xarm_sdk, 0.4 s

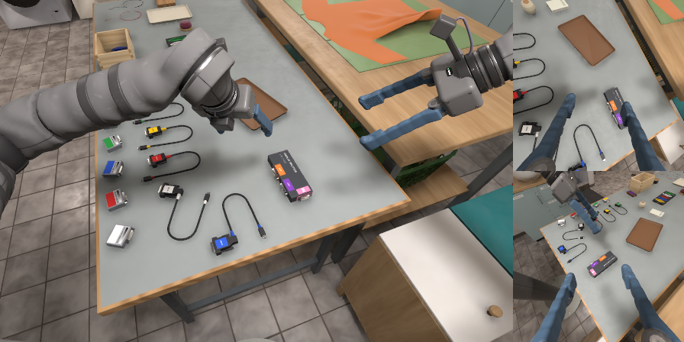R 509 -177 245, 12 69 -71, 99 -11 7, 92. L 546 67 179, 49 -16 -86, -12 -99 12, 92. Camera 95 6 600, 62 5 -79, 7 -100 0
right.set_servo_cartesian([508.7, -176.7, 244.8, 174.7, -44.2, 87.6])
right.set_gripper_position(631)
left.set_servo_cartesian([545.9, 67.2, 178.5, 172.2, -30.3, -3.2])
left.set_gripper_position(631)

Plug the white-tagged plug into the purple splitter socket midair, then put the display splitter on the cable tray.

right.set_servo_cartesian([534.3, -205.1, 206.3, 177.1, -41.3, 93.3])
left.set_servo_cartesian([559.5, 5.7, 150.1, 176.4, -27.0, 14.0])
